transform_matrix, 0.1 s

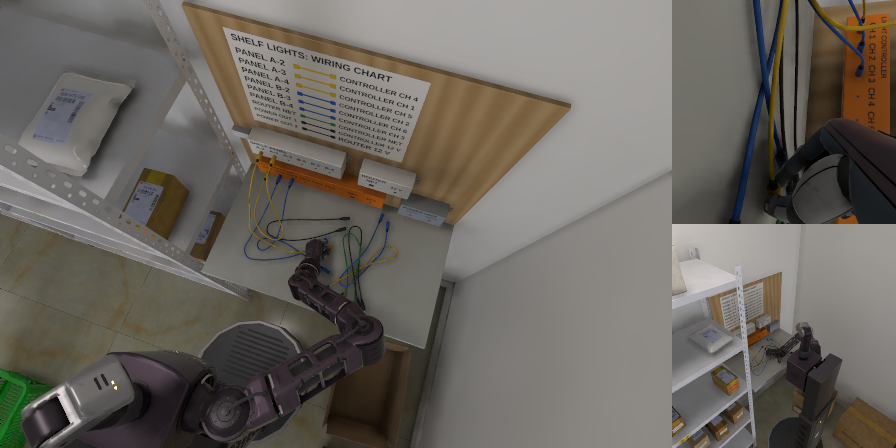R 530 -199 861, 49 -50 -71, 76 65 7, 1, tips 11 29 104, 13 48 106, 6 37 58, -8 34 52, -17 33 47. Base. Camera 250 -314 1977, 31 10 -94, 31 -95 1
matrix: -0.421 0.760 0.495 0.530 0.574 0.646 -0.504 -0.199 -0.703 0.071 -0.708 0.861; gripper: 0.001; thumb: 0.011 0.029 0.104; index: 0.013 0.048 0.106; middle: 0.006 0.037 0.058; ring: -0.008 0.034 0.052; little: -0.017 0.033 0.047
base: 0.000 0.000 0.000

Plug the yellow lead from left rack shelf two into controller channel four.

matrix: -0.421 0.761 0.494 0.530 0.573 0.645 -0.505 -0.199 -0.703 0.071 -0.708 0.863; gripper: 0.000; thumb: 0.012 0.035 0.103; index: 0.014 0.041 0.104; middle: 0.006 0.037 0.055; ring: -0.008 0.034 0.051; little: -0.017 0.033 0.045
